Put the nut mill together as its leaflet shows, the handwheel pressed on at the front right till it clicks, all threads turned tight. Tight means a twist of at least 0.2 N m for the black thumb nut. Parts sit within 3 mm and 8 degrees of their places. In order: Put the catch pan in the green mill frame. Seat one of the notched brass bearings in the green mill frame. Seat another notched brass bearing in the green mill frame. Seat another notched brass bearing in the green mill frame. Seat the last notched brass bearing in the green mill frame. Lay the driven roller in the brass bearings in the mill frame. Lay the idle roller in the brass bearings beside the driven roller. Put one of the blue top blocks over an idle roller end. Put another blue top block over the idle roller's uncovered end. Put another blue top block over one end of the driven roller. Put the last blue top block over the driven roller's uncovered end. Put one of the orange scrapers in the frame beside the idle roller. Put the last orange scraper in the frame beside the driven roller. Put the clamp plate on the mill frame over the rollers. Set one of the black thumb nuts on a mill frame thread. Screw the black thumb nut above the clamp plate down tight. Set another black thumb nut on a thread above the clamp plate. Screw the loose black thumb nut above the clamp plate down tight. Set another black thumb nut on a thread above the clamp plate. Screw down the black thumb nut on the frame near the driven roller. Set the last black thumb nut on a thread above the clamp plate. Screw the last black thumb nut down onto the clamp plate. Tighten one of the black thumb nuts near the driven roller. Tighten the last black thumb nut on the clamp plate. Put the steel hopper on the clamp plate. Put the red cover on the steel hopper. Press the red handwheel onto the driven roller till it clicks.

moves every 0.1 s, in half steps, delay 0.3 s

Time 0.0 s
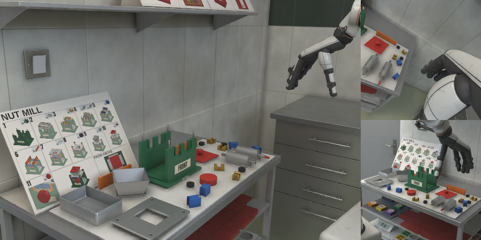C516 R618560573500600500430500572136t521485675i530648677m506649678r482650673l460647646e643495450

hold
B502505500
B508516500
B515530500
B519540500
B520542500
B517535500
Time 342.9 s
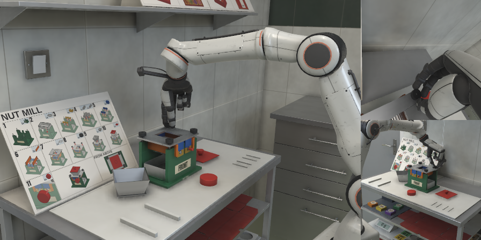C516 R492591563500600504496496600010t511555673i536590678m509581675r485561579l469559573e587520473

Rt510483503i499506500m500511502r500498505l501496505
Rt511485503i499502500m500505501r500498509l501497508
Rt509488502i499497500m500501501r500498508
Rt507491502i500496500r500501505l501500505
Ri500496501r500500503
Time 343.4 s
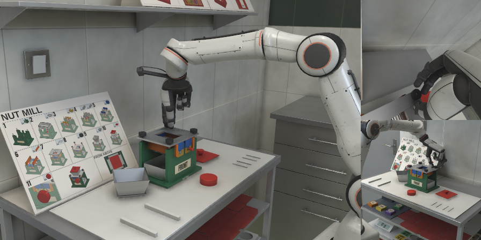C516 R492591563500600504496496600032t519542675i534597678m509593677r485559584l469556576e586520473

Rt502496502i500498500r500499502l501500503
R503500499r500499502
R503482499501496498500t500499502r500499502
R505460498501486498500t499500501
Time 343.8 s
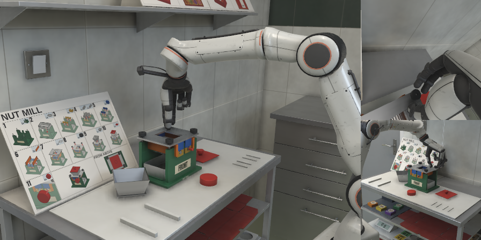C516 R492591563500600503496497600036t526535677i534593678m509593678r486559592l470555583e586520473

R513450494502466501500t496505499
R521458489501448503500t496506498
R527476484499440502500
R528488482499436502500
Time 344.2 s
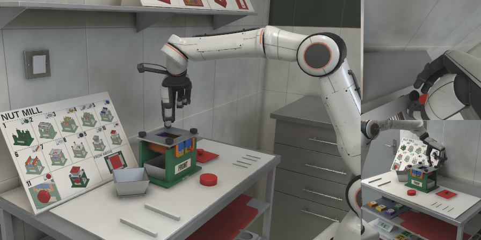C516 R492586562501600503488497599037t525535678i534593678m509593678r486557594l470555585e590518472

R527494484499438502500
R526496486499444502500
R526496486499446504500
R526496486499448504500
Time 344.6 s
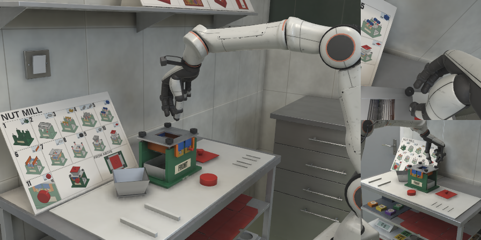C516 R497582559500600503446497584031t522540676i534593678m509593678r486557594l470555585e602514467

R526496486499448502500
R526498486497446501500
R526498486497444501500
R524496485497444501500
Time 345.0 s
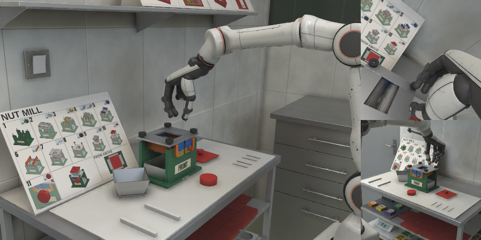C516 R502581556498600503417497556031t522540676i534593678m509593678r486557594l470555585e607513466

R527496484497440501500
R528498482497436501500
R530500483496432501500
R528506482496432499500
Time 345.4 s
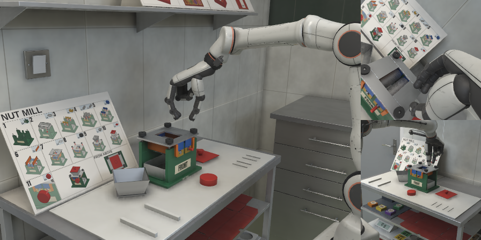C516 R507581552497600502402496517031t522540676i534593678m509593678r486557594l470555585e607513471

R524522485496434499500
R519536488496440499500
R513546494497454497500
R508542496497470497500
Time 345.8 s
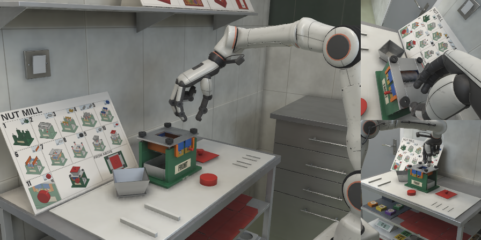C516 R512582549495600500405496468031t522540676i534593678m509593678r486557594l470555585e602517480

R503522497496486499500
hold
hold
hold
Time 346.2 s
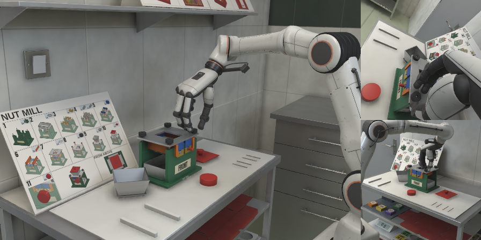C516 R514590547496600498419496441031t522540676i534593678m509593678r486557594l470555585e598521487

R501500503499500497500t499503500i500497500m500496500
R501500503t499504500i500496500
R499502502m500496500
R501500498500502500500t500504500i500496500m500496500
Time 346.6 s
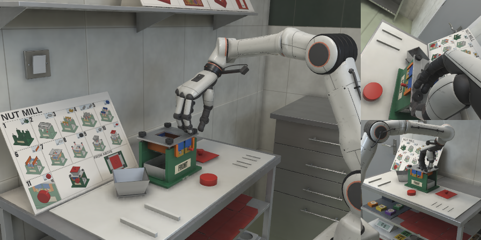C516 R514591547497600497420496441030t522540676i534592678m509592678r486557594l470555585e597521487

R503500499499516502500t500504500i500496500m500496500
R503500497499530502500t500504500i500496500m500496500
R505500498502536501500t500504500i500499500m500496500
R504500499502538501500t501500500m501500500
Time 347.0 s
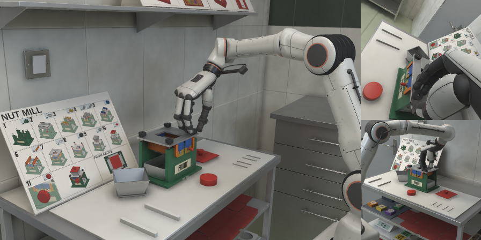C516 R514591548497600497417496445020t521546676i534587678m509586678r486557594l470555585e598521487

R504500499502538501500t502514496i499494498m500494497r500500498l500501498
R504502499500536500500t504528490i497487496m499487494r500500496l501500496
R503500497502538501500t505537484i496481493m498481491r500500496l501501496
R503500497502536501500r500500496l501501496
